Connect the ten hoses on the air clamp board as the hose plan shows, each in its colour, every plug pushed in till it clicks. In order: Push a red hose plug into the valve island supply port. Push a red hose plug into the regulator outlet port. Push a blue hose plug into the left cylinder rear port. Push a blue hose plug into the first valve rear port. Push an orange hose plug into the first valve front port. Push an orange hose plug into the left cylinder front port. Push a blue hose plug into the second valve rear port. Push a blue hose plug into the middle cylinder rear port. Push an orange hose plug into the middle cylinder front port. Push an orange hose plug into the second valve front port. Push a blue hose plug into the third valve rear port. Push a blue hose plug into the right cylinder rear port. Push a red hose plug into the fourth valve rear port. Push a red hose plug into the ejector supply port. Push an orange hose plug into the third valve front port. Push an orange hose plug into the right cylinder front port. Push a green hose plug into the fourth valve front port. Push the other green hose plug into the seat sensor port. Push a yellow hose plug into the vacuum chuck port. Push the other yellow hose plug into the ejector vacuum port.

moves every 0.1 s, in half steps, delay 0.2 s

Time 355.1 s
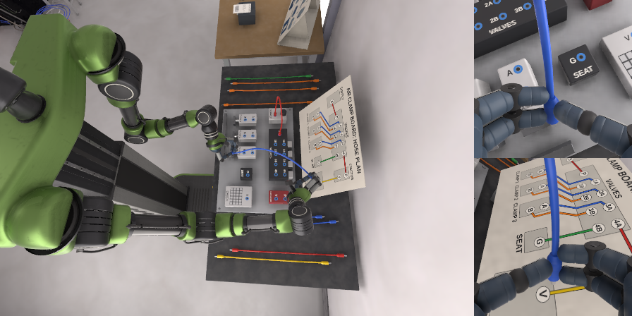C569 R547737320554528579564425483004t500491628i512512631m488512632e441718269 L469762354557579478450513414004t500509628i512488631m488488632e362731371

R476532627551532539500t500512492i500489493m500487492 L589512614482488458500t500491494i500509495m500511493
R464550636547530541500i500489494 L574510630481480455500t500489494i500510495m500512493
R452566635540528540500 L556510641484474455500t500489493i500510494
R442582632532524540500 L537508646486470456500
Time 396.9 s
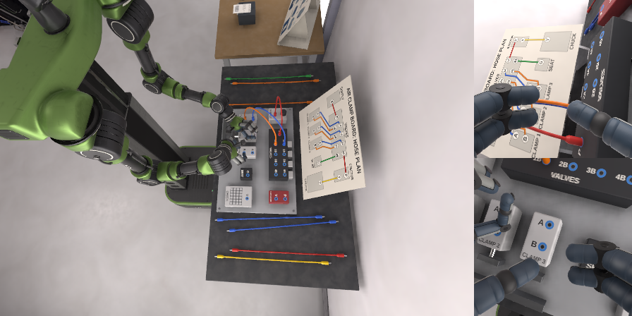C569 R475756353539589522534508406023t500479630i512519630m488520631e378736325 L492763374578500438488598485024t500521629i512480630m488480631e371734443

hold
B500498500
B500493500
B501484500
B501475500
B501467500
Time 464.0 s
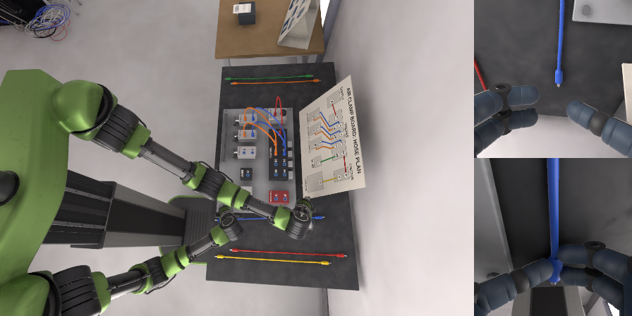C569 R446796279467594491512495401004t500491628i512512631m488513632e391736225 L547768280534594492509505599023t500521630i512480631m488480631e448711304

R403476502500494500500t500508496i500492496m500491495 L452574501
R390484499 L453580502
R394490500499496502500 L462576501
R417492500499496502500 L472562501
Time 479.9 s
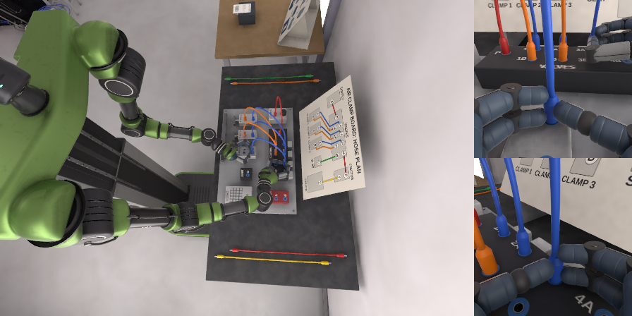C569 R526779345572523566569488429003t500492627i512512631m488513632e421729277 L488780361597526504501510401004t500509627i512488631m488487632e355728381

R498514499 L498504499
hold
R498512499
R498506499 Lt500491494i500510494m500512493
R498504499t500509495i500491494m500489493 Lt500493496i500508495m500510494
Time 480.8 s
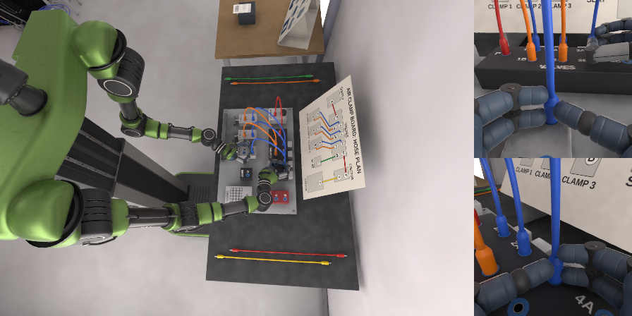C569 R526779345572523566569488429005t500491627i512513631m488513631e422729277 L488780361597525504501511401005t500510627i512487631m488487631e355728381

Rt500494501i500505500m500504500 Lt500506501m500495500
Ri500502500 Lt500502500i500498500m500498500
hold
R492494491500498497500 L488494496
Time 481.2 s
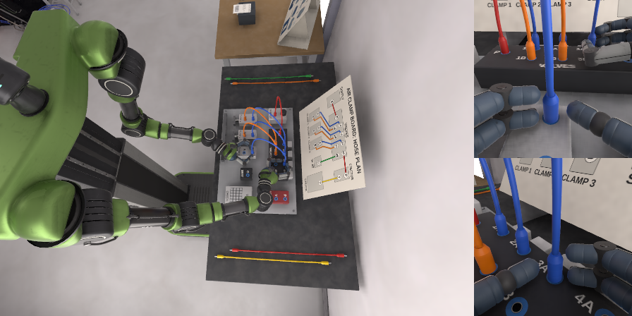C569 R526779345572523566569488429025t500478630i512520630m488520631e422729277 L488781360597525504501511401024t500522630i512480630m488480630e355728381

R481486478495496494500 L471486488498504503500
R475476466487490485500 L459474474495508506500
R476466462477484475500 L456464459492514511500
R485462461467478467500 L460462450491518518500
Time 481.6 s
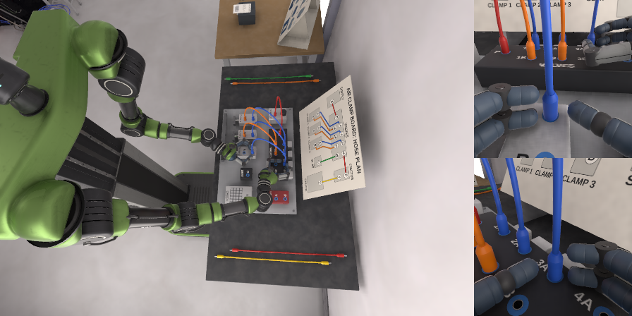C569 R525778343571523566570486430025t500479630i512520630m488520630e418730275 L486780360596526503500510401024t500522629i512480630m488480630e352727382

R496464462459474461500 L470464444490520523500
R505470461454470462500 L478470446491518528500
R513476460451470462500 L483476449493516532500
R519480459450470464500 L484484455496514535500
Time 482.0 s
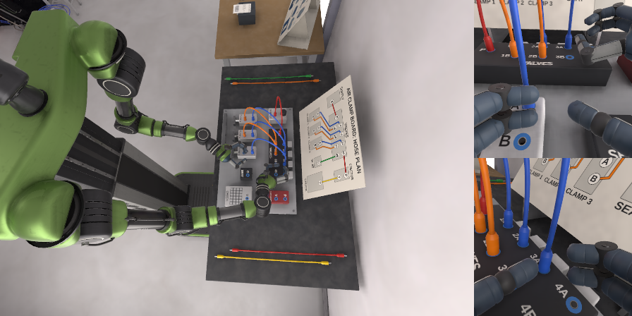C569 R523772337566523571573458446025t500479630i512520631m488520630e416731273 L479774350592537491489504401024t500522629i512480630m488480630e349725385

R523484457447470467500 L488490460496512538500
R526488452446470469500 L488500466500510540500
R529494449443470472500 L493506470501506541500
R532498449443470476500 L496514472504506544500
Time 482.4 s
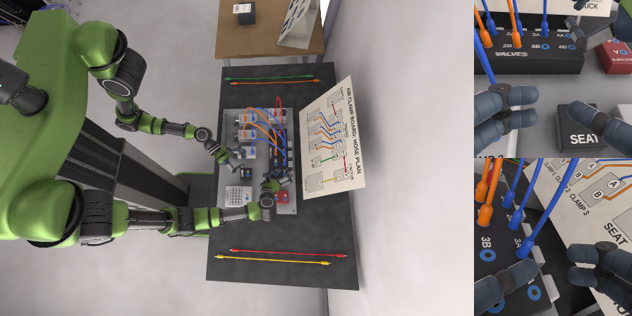C569 R526770330559531574569432474025t500479630i512520631m488520630e420730273 L477772344582554484482499402024t500522629i512480630m488480630e351726387

R533502450445470480500 L499522474504504544500
R530504455450472487500 L502524474504504541500
R525506461456474492500 L504526475502504537500
R516504472466480495500 L505520481501504528500
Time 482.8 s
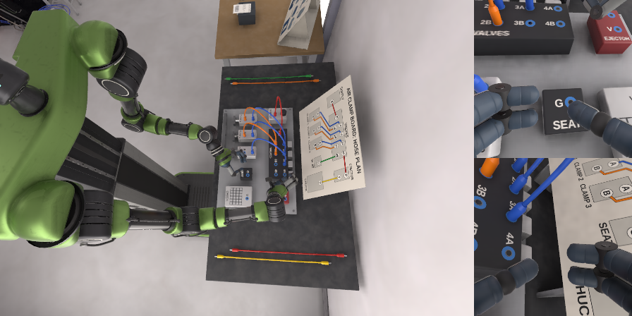C569 R531771322552546572561421507025t500479630i512520631m488520630e427727273 L477776339567572483480496402024t500522629i512480630m488480630e359730387

R508502483 L503512487
L499506494501502508500
R500498497
hold
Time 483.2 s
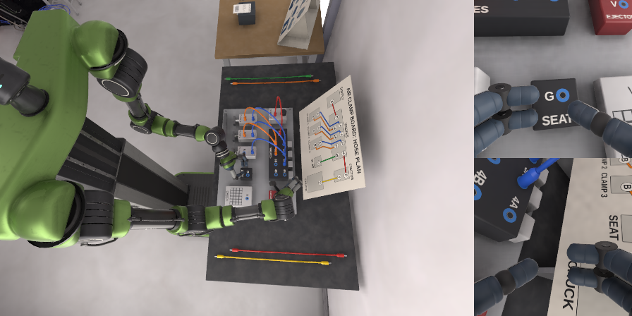C569 R533772318547555569558422523024t500479630i512520631m488520630e431725274 L477779337558580482479494402024t500522629i512480630m488480630e365732386

hold
hold
B500494500
L498498499 B500483500
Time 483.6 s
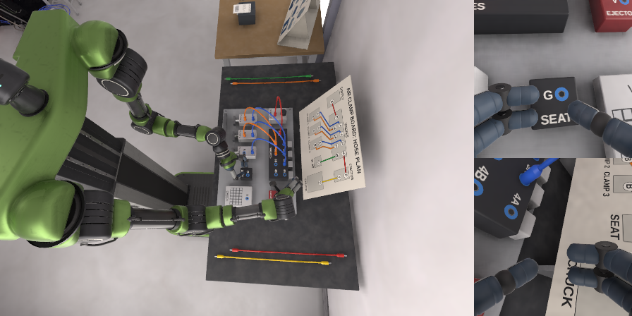C569 R533772318547556569558422524024t500479630i512520631m488520630e432724274 L477779337557580483478494403024t500522629i512480630m488480630e366732386

B500469500
B500457500
B501447500
B501440499
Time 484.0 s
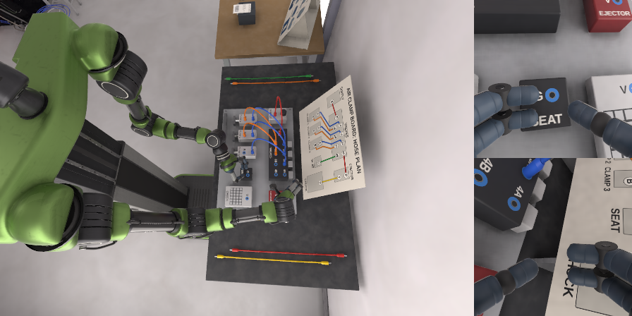C569 R533772308547556568558422524024t500479630i512520631m488520630e431725263 L477779327557580482478494403024t500522629i512480630m488480630e365732375

B500435499
B500433500
B501434500
B501438500
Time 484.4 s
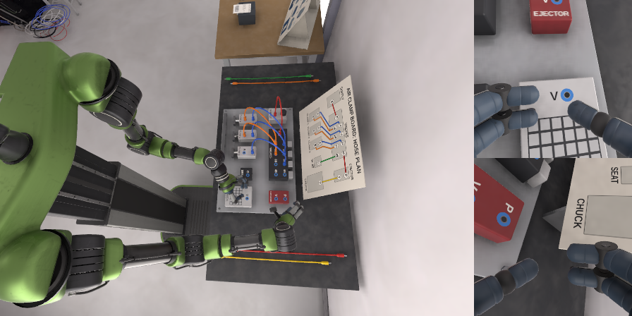C569 R532772284547556569558422523024t500479630i512520631m488520630e430724237 L476779303557580482478494403024t500522629i512480630m488480630e364732349

B500444499
B500452499
B500463499
B500475500
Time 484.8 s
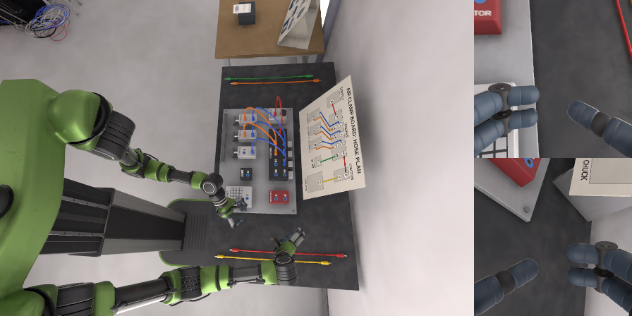C569 R531772257547555569558422523024t500479630i512520631m488520630e429724213 L475779275557580483478495403024t500522629i512480630m488480630e363732326

B500488500
hold
hold
hold
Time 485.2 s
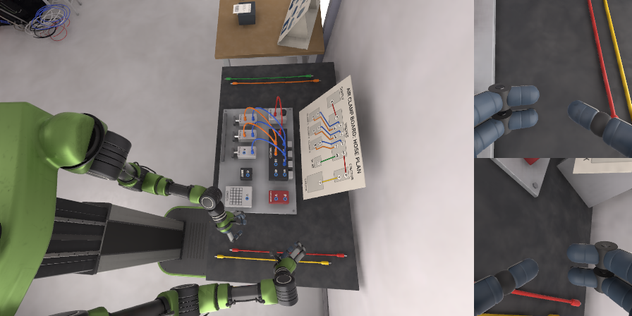C569 R530772250547555569558422523024t500479630i512520631m488520630e428724207 L474779268557580483478495403024t500522629i512480630m488480630e363732319

hold
hold
R500500490491494498500 L497500490502500507500
R504504485482488497500 L498502489505502514500
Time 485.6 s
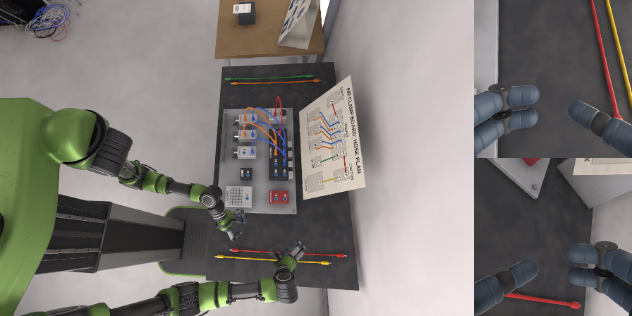C569 R530772251547556568558422523024t500479630i512520631m488520630e428724207 L474779270557580482478494403024t500522629i512480630m488480630e363732319

R510508477470480493500 L498508483507502523500
R514516468462476491500 L498514476509502532500
R520520457453472489500 L494520468510500540500
R524524448447468487500 L493522460509498547500
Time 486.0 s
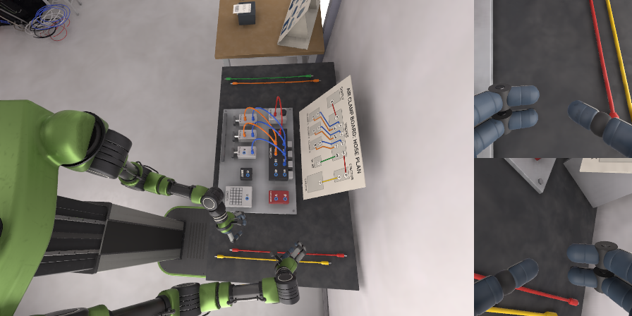C569 R531773248544561566555424535024t500479630i512520631m488520630e431723207 L474780268551585484478495403024t500522629i512480630m488480630e368733318

R525526441444468485500 L490522454511498551500
R526524437444466485500 L488520453511498551500
R524524435443468486500 L486518452514498551500
R524522435443466486500 L485514453514496551500
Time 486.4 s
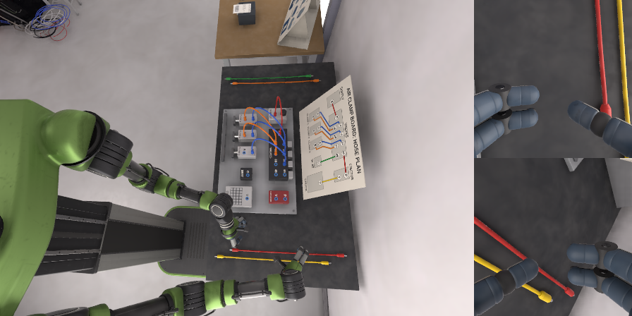C569 R535778239538577552539436566024t500479630i512520631m488520630e435720209 L472784260524596490480495402024t500522629i512480630m488480630e382736315

R523520434441466488500 L484508452515496549500
R523518434443466489500 L484502452515496549500
R523514437443464492500 L482498454516496548500
R522514441445464493500 L482496454518496546500
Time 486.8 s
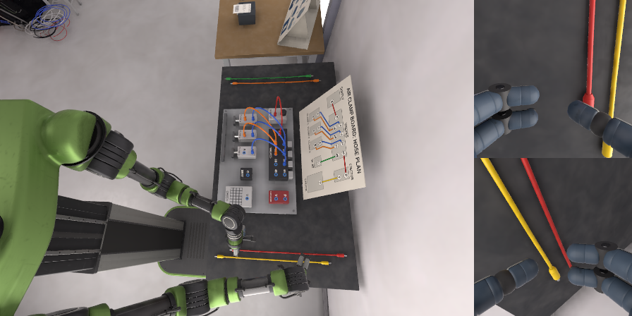C569 R540782228535587533520458589024t500479630i512520631m488520630e438718211 L469786253498600498483498401024t500522629i512480630m488480630e396736309

R519516449449466494500 L483496459517498541500
R516516459458472496500 L485498466515498534500
R509520472468478496500 L487504477512498524500
R506520482477484497500 L489510484508498516500
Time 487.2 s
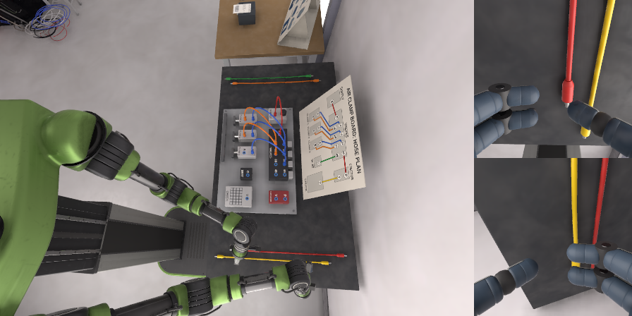C569 R543784220534593516503482598024t500479630i512520631m488520630e440716212 L467786247476597506485502401024t500522629i512480630m488480630e407734302

R500516490 L492512491
L495506496502500504500
hold
R497500500 L497500500
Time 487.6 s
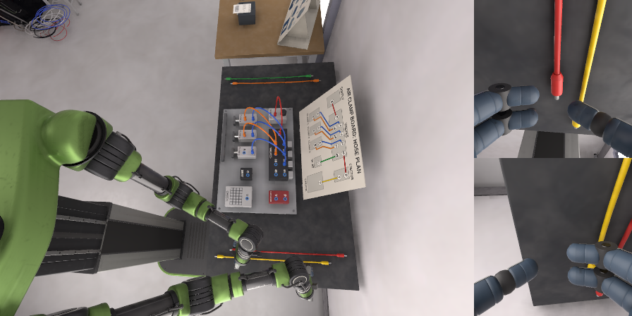C569 R544788216534594508494494600024t500479630i512520631m488520630e441715213 L465788245467594510485505401024t500522629i512480630m488480630e411733300

hold
hold
L497506500
L497512500
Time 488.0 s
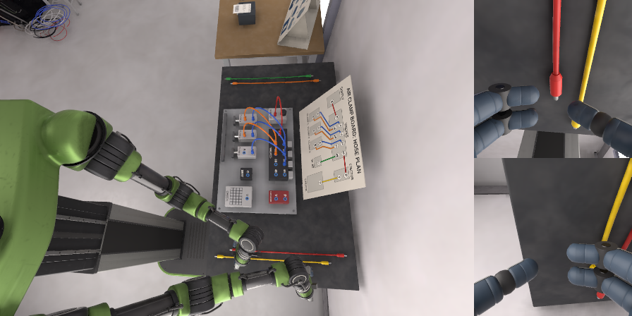C569 R544788216534594507494494600024t500479630i512520631m488520630e441715213 L465788245467594510485506401024t500522629i512480630m488480630e411733299

L496520502
L496526502
L494530501
L494530501
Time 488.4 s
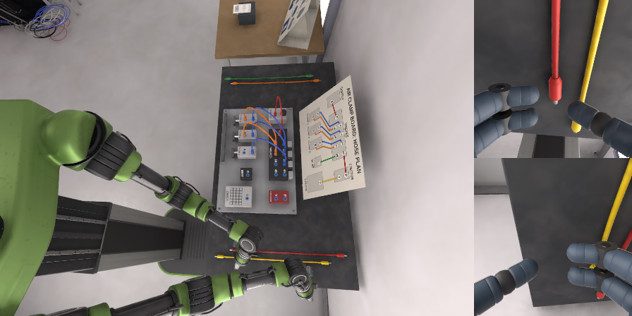C569 R544788216534594507494494600024t500479630i512520631m488520630e441715213 L465790245467594510485506401024t500522629i512480630m488480630e411733299

L497528500497500500500
L497524500
L500518500
L498512499
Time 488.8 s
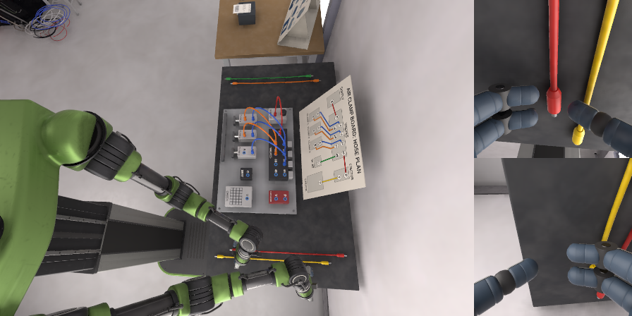C569 R544788216534594507494494600024t500479630i512520631m488520630e441715213 L464795245467594510485505401024t500522629i512480630m488480630e411733300

hold
hold
L497502500i500501501
Lt500495500i500504500m500505500
hold
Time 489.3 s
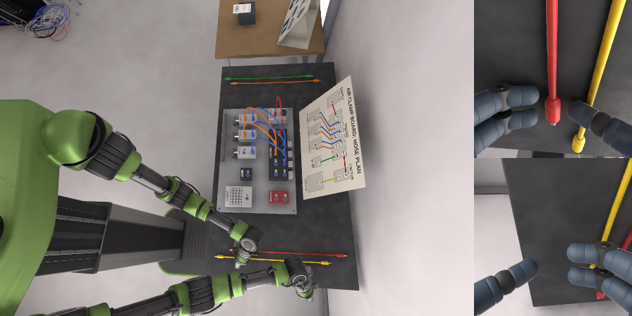C569 R544788216534594507494494600024t500479630i512520631m488520630e441715213 L465797245467594509485504401024t500521629i512480630m488480630e411733299

Lt500495500i500504501m500505500
Lt500495500i500504501m500505500
Lt500495500i500504501m500505500
Lt500495500i500504501m500505500
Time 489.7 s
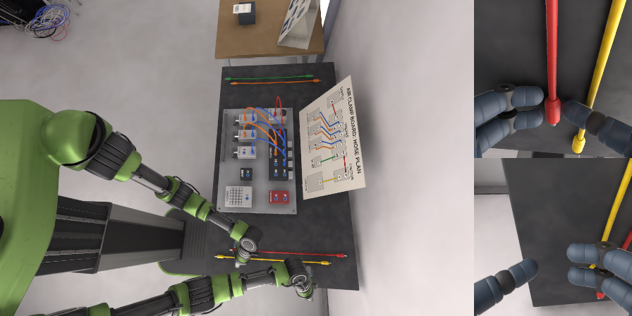C569 R544788216534594507494494600024t500479630i512520631m488520630e441715213 L465797245467594509485504401013t500515629i512484630m488485631e411733299

Lt500495500i500504501m500505500
Lt500501500i500504501m500500499
Li500502501m500500499
Lt500494496i500503498m500505497
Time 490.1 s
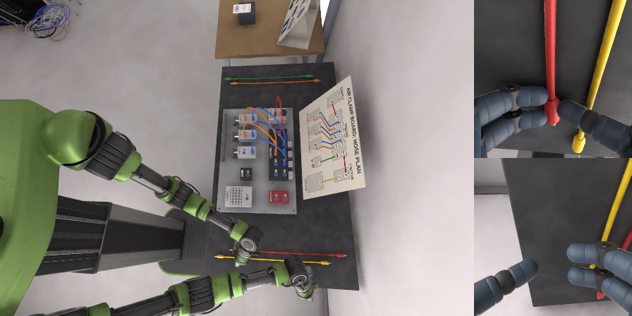C569 R544788216534594507494494600024t500479630i512520631m488520630e441715213 L465797245467594509485504401007t500512630i512488630m488488632e411733299

Lt500488493i500506497m500509496
Lt500485490i500509495m500512494
Lt500487492
hold
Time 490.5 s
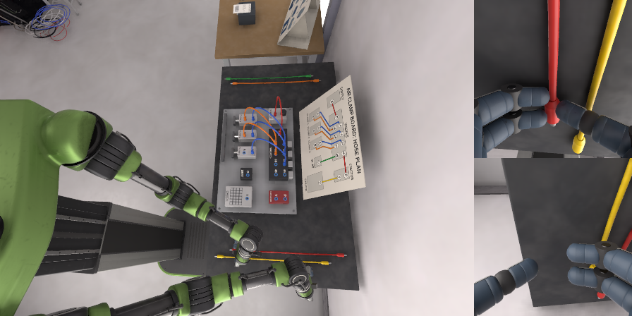C569 R544788216534594507494494600024t500479630i512520631m488520630e441715213 L465797245467594509485504401004t500510627i512488630m488488631e411733299

hold
hold
L486488502
L469476501500502500500
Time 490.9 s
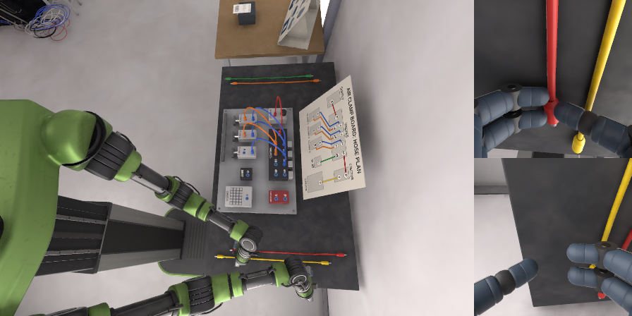C569 R544788216534594507494494600024t500479630i512520631m488520630e441715213 L465797245467594509485504401004t500509627i512488630m488488632e411733299

L435472503t500490495i500508496m500511494
R496496505 L404478504500504500500t500493497i500506497m500509495
R489496521 L378486508
R480498545 L368492508502504501500
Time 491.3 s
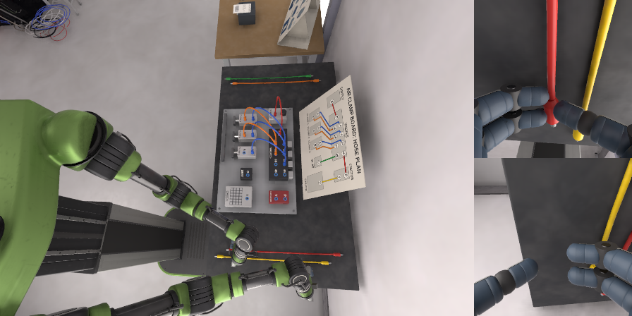C569 R544788216534594507494494600024t500479630i512520631m488520630e441715213 L455793245467594510484505401004t500509628i512488630m488488632e404734302

R469498577 L367494506500504500500t500491495i500508496m500510494
R464500600 L370494506500504500500t500492495i500507496
R460498605 L381494507t500492496
R463498598 L394494507499502502500t500491495i500508496
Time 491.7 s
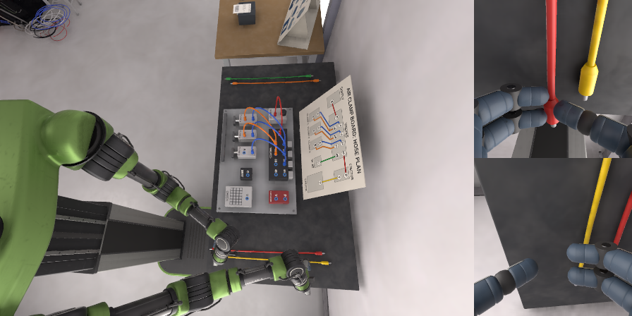C569 R540788228534594507494495600024t500479630i512520631m488520630e439716217 L434792246468594511482505402004t500509628i512488630m488488632e390736311

R471498578 L418496505500502503500t500492495i500507496
R478500559 L438496503t500492496
R486498535 L462498501
hold
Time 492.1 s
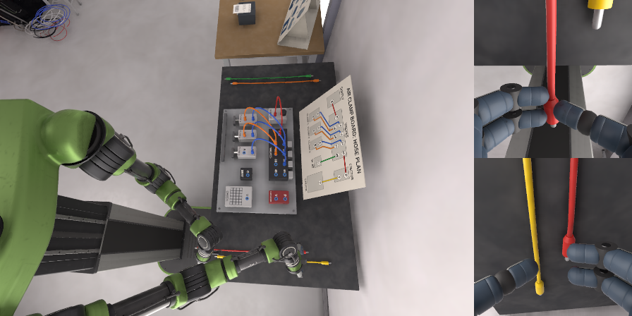C569 R536788240534594507494495600024t500479630i512520631m488520630e437717222 L422792247467594511480505402004t500509628i512488630m488488632e383735319

R496498505
hold
hold
hold
R497504500
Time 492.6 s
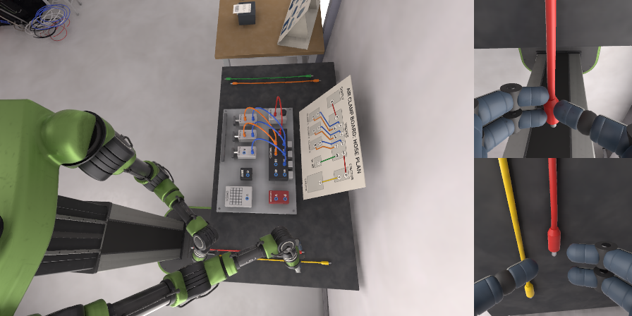C569 R535788242534594507494494600024t500479630i512520631m488520630e436717223 L420792247467594511480505402004t500509628i512488630m488488632e382735320

R496510502
R495518504
R496524505499498502500
R495530504
R495530504
